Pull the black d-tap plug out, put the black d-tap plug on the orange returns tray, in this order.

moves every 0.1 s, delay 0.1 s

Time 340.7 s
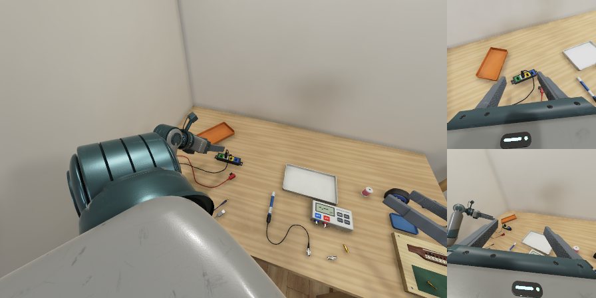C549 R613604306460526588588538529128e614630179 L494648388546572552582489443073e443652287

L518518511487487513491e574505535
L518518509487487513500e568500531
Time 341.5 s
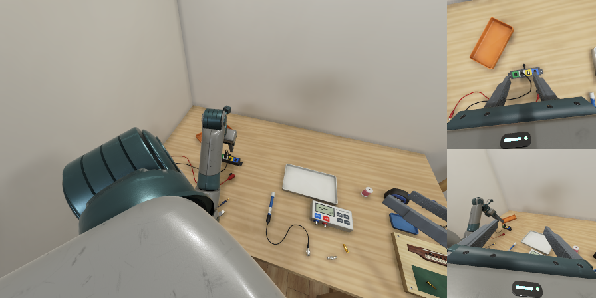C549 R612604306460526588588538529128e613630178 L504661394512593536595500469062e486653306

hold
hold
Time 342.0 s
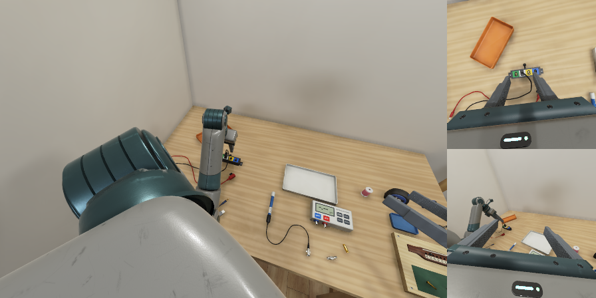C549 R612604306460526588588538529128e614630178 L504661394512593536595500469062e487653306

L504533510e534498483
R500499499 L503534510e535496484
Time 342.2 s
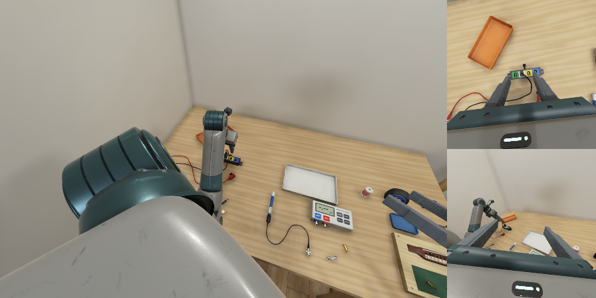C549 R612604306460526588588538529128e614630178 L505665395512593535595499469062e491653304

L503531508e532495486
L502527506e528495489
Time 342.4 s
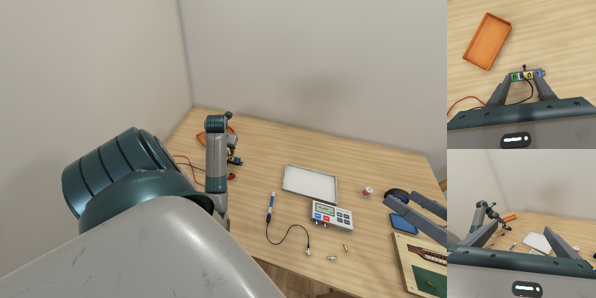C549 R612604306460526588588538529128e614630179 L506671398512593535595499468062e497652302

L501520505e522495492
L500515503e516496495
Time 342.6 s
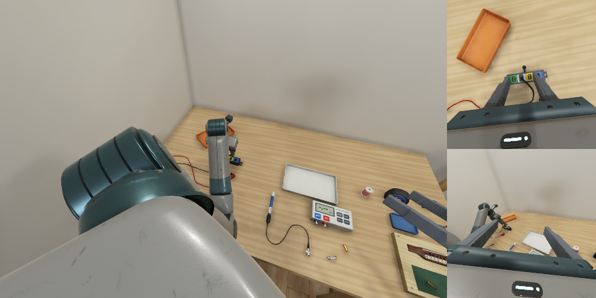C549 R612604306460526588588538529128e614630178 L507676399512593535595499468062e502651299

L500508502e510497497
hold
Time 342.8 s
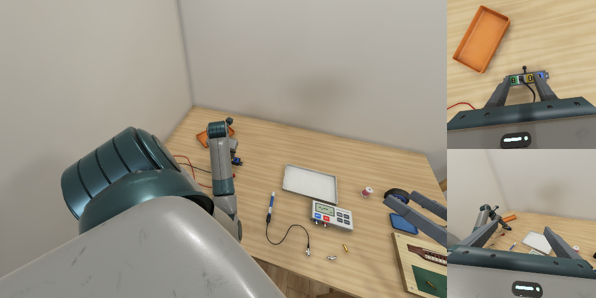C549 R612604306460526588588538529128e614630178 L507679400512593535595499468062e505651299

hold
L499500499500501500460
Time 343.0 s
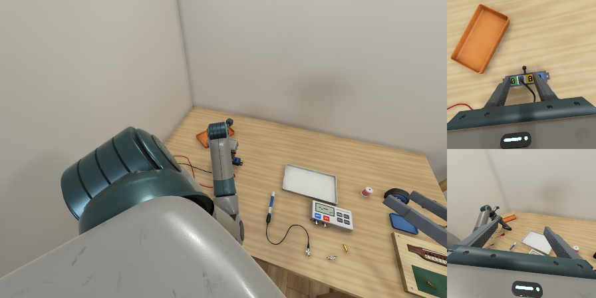C549 R612604306460526588588538529128e614630178 L507680400512593535595500468062e506651298

L499500499500501500460
L499500500500500500460
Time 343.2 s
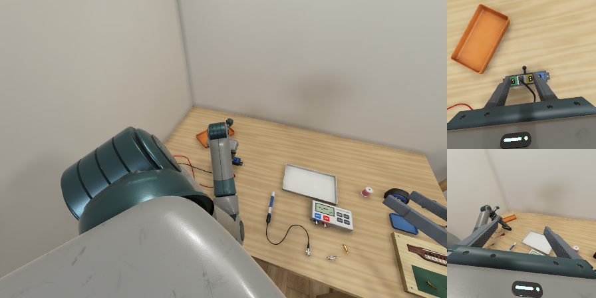C549 R612604306460526588588538529128e614630178 L507681400512593535595500468048e506651298

L499499500500500500478
hold
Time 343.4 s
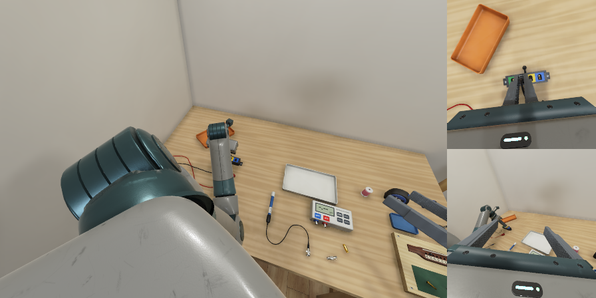C549 R612604306460526588588538529128e614630178 L507681400512593535595500468012e506651298

hold
hold
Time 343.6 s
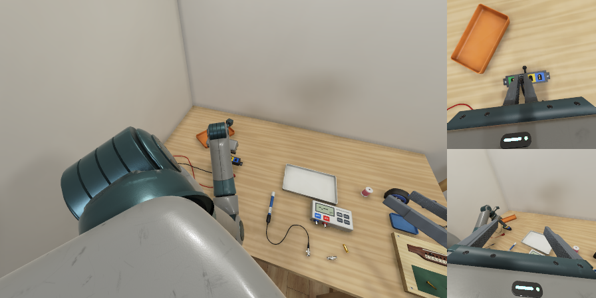C549 R612604306460526588588538529128e614630178 L507681400512593535595500468012e506651298

hold
L499495500e506498502
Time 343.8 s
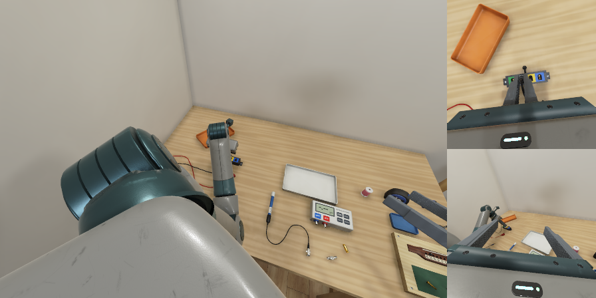C549 R612604306460526588588538529128e614630178 L507681400512593535595500468012e506651298

L499491500e512496503
L500485500e516494505
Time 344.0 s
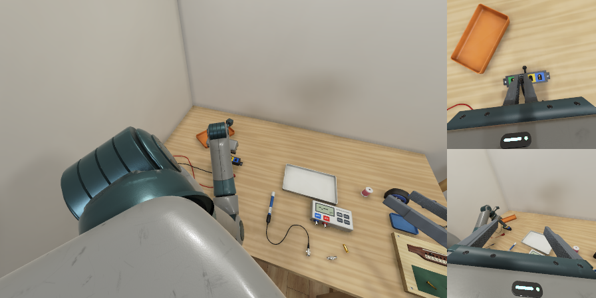C549 R612604306460526588588538529128e614630178 L507681400512593535595500468012e506650298

L500479500e518492507
L500474500e522490508
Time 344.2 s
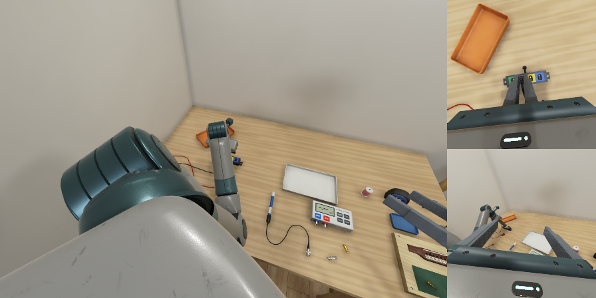C549 R612604305460526588588539529128e614630178 L506680399512593534595500468012e509649298

L499475499e525488508
L500477499e521489510
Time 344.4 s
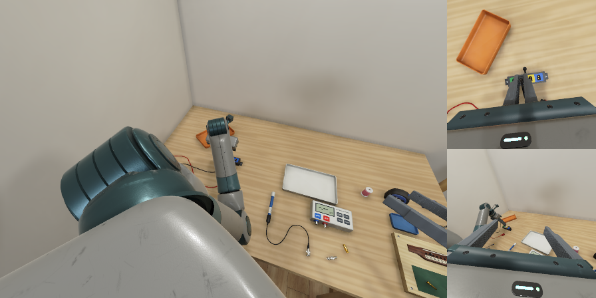C549 R612604306460526588588538529128e614630178 L507675400512593535595500468012e512648301

L499477500e520489511
L499484500e514492509
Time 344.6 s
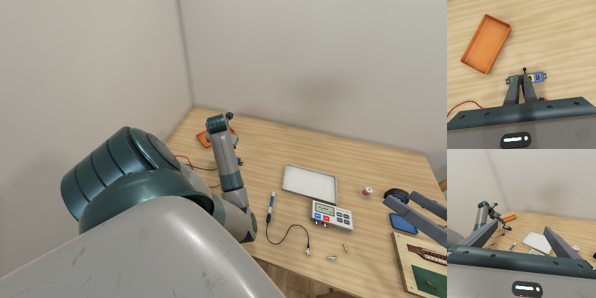C549 R612604306460526588588538529128e613630179 L507671400513593536595500468012e516646302

hold
L499497499
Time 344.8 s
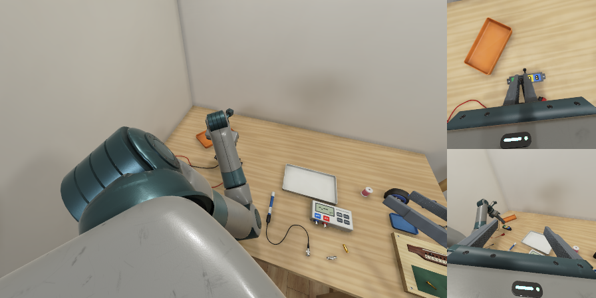C549 R612604306460526588588538529128e613630178 L507667400512593536595500468012e519644304

hold
hold
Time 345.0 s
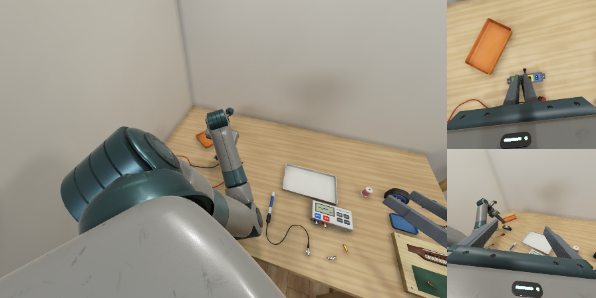C549 R612604306460526588588538529128e613630178 L507667400512593535595500468012e520644304

hold
hold
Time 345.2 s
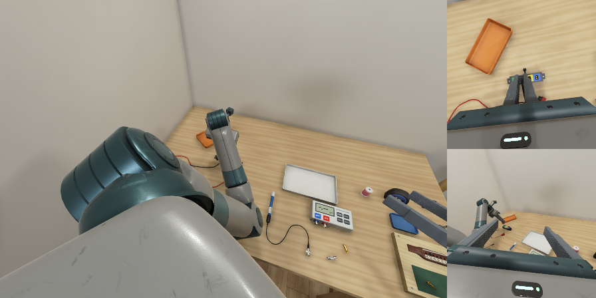C549 R612604306460526588588538529128e614630178 L507667400512593535595500468012e520644304

L499499499
hold
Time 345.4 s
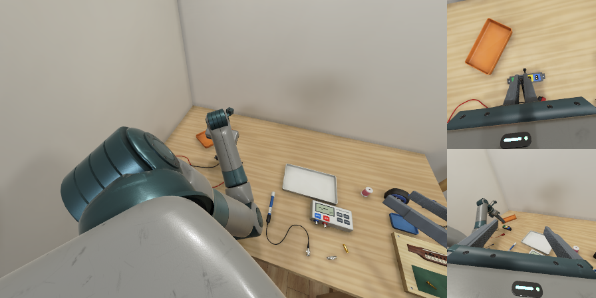C549 R612604306460526588588538529128e613630178 L507667400512593535595500468012e520644304

hold
L493497515501496500500e512491514
L487494532501492500500e518483529
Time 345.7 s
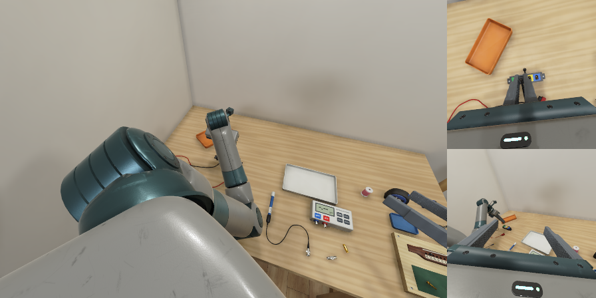C549 R612604306460526588588538529128e613630178 L507667400512593535595500468012e520644304

L481493548502488500500e523474543
L478495556502486500500e514474547
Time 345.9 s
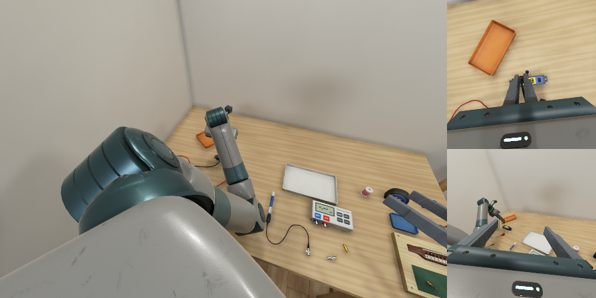C549 R612603306460526588588538529128e614630179 L505666405511592536596500472012e523641309

L476499560502485500500
L476503559502485500500
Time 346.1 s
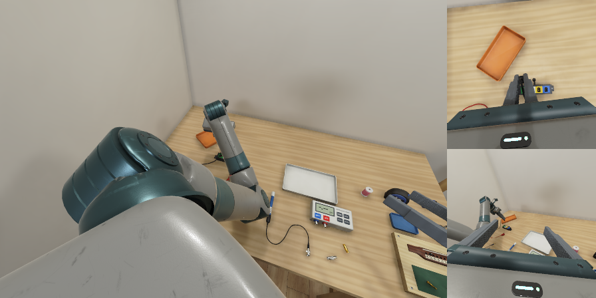C549 R612604306460526588588538529128e613630178 L501665414508592538598500480012e526636317

L478509554502486500500
L481515547503488500500
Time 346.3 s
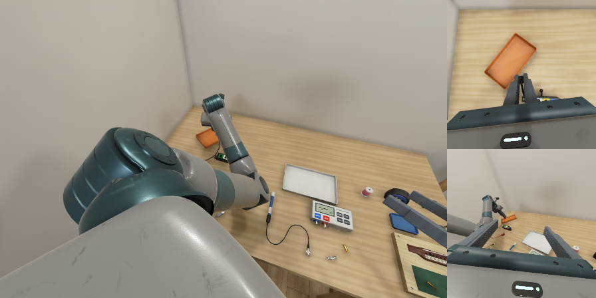C549 R612604305460526588588538529128e613630178 L497666425505592539599500489012e525633326

L484522537503491501500e495489522
L489526528502494501500e498491516
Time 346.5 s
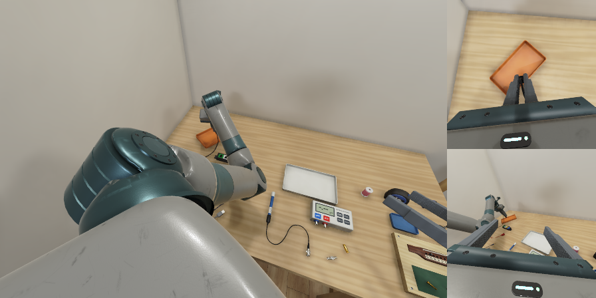C549 R612604305460526588588538529128e614630178 L493669434502592540600500497012e523630332

L493527518
L495525510
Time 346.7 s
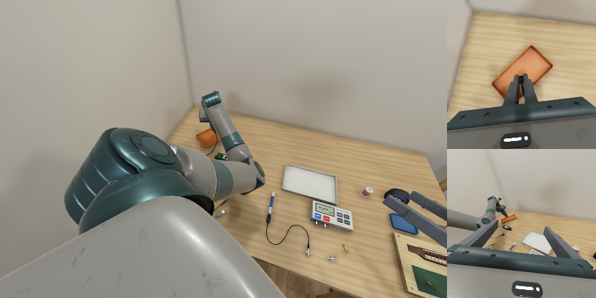C549 R612604305460526588588538529128e614630178 L491673440500591541600500501012e523628336

L497520505
L498515501
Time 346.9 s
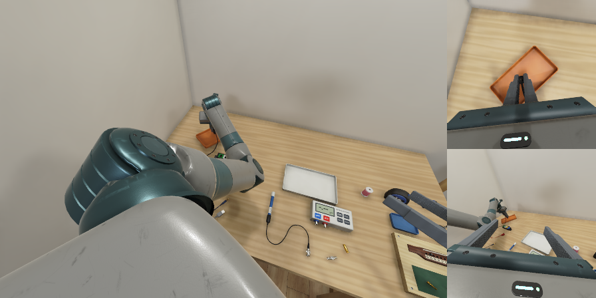C549 R612604305460526588588538529128e613630178 L490678442499591541600500502012e521628337

hold
L500503499
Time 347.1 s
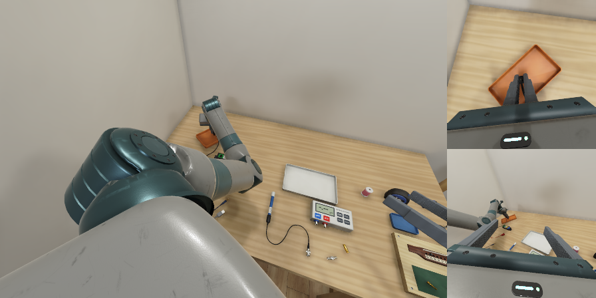C549 R612604305460526588588538529128e614630178 L490681443499591541600500502012e520629336

L500500499
hold
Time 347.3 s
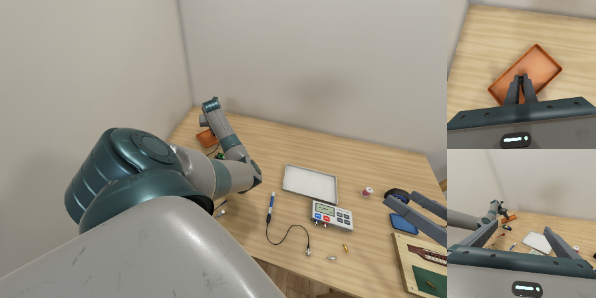C549 R612604305460526588588538529128e614630178 L489682443499591541600500502012e520629336

hold
hold
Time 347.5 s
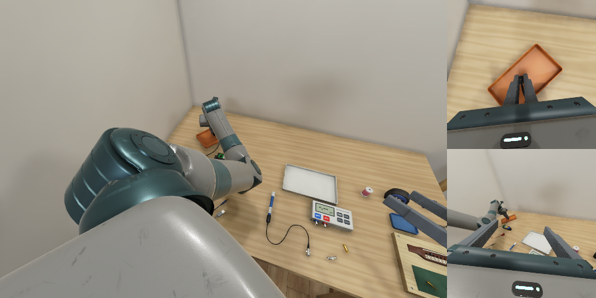C549 R612604305460526588588538529128e614630178 L489682443499591541600501502012e520629336

hold
hold
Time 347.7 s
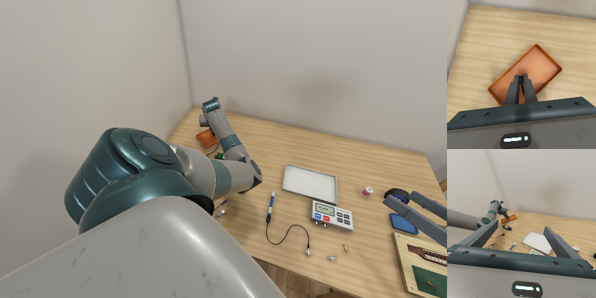C549 R612604305460526588588538529128e614630178 L489682443499591541600501502012e520629336

hold
L500500499500500499536
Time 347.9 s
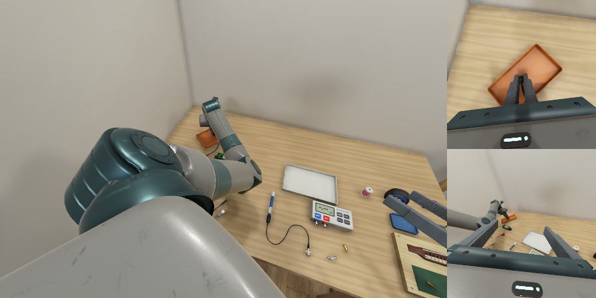C549 R612604305460526588588538529128e614630178 L489682443499591541600501502012e520629336

hold
hold
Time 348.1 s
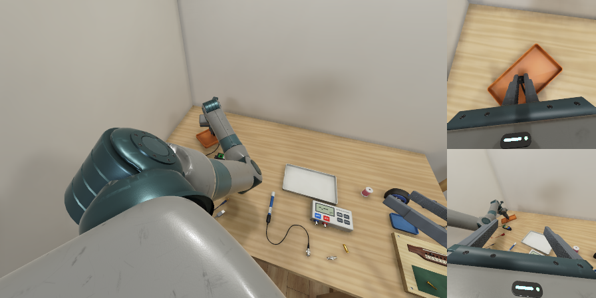C549 R612604305460526588588538529128e614630178 L490682443499591541600500502030e520629336

hold
L499494498
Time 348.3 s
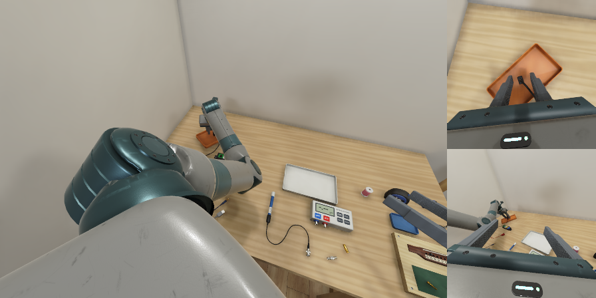C549 R612604305460526588588538529128e614630178 L490683443499591541600500502048e520629336

L499486496
L500474493
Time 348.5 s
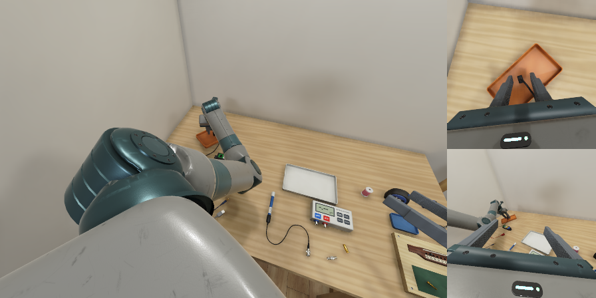C549 R612603305460526588588538529128e614630178 L489682443499591541600500502048e520629336

L500464489
L500456486
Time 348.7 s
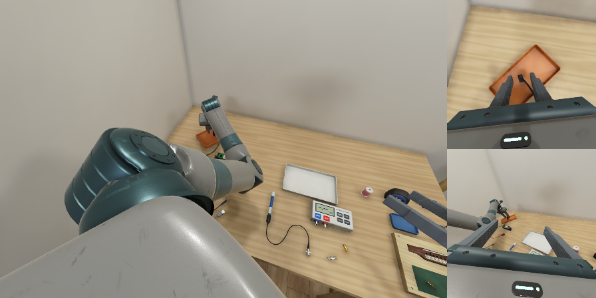C549 R612604305460526588588538529128e614630178 L489679442499591541600500502048e522628336

L500451482e513491499
L499453481e512492500
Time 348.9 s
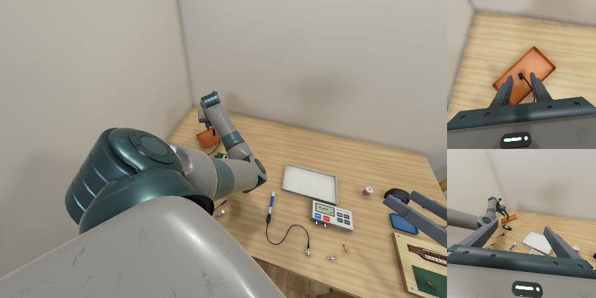C549 R612604305460526588588538529128e614630178 L490671440500591542600500502048e524627336

L500459482e511493500
L500471486
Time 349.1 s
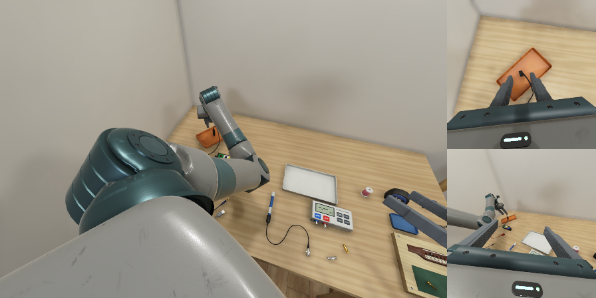C549 R612604305460526588588538529128e613630178 L490662436499591542600500502048e526626336

L499483492
hold
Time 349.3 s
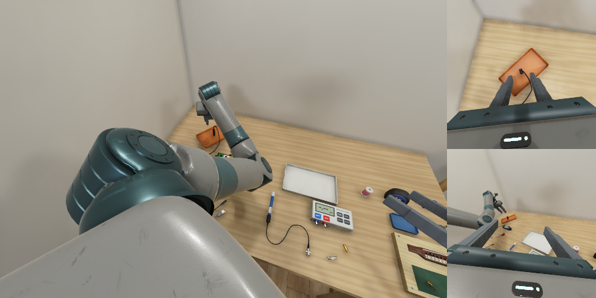C549 R612603305460526588588538529128e614630178 L490656434499591542600500502048e528624336

L499498499
hold
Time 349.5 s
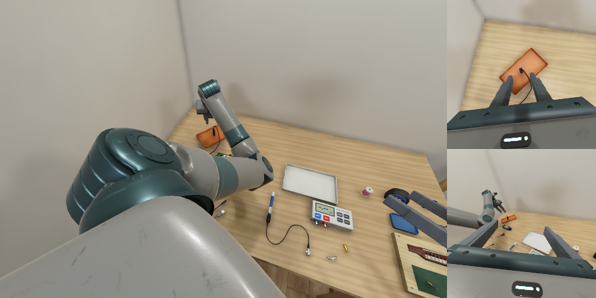C549 R612603305460526588588538529128e613630178 L490655433499591541600500502048e528624336

hold
hold
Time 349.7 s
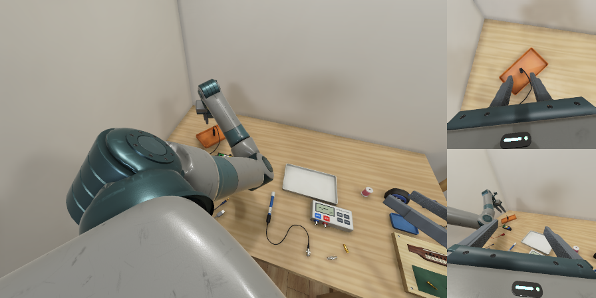C549 R612603305460526588588538529128e614630178 L490655433499591541600500502048e528624336

hold
hold
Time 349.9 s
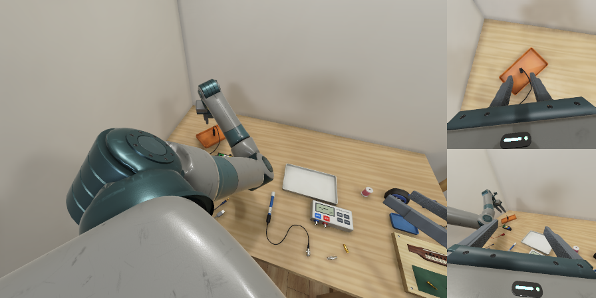C549 R612603305460526588588538529128e614630178 L490655433499591541600500502048e528624336

hold
hold
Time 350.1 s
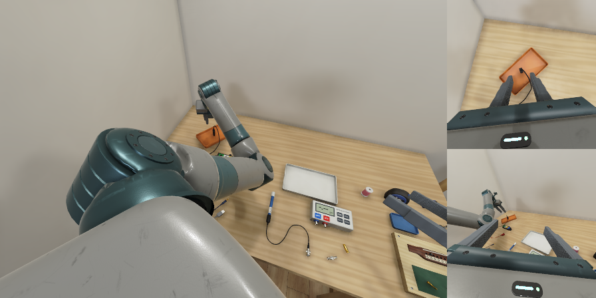C549 R612603305460526588588538529128e614630178 L490655433499591541600500502048e528624336

hold
hold
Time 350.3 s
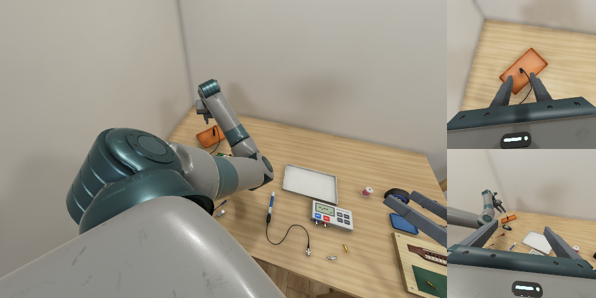C549 R612603305460526588588538529128e614630178 L490655433499591541600500502048e528624336

done
